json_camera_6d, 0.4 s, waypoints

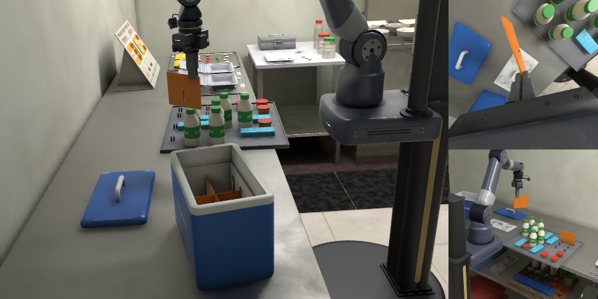R -89 -214 1398, 4 92 39, 55 -35 76, 2. Base. Camera 629, -4 -92 -39
{"arm": {"position": [-0.089, -0.214, 1.398], "rotation": [-0.831, -0.188, 0.523, 0.555, -0.345, 0.757], "gripper": 0.002}, "base": [0.000, 0.000, 0.000]}

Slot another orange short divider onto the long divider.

{"arm": {"position": [-0.055, -0.171, 1.257], "rotation": [-0.954, -0.080, 0.287, 0.296, -0.386, 0.874], "gripper": 0.000}, "base": [0.000, 0.000, 0.000]}
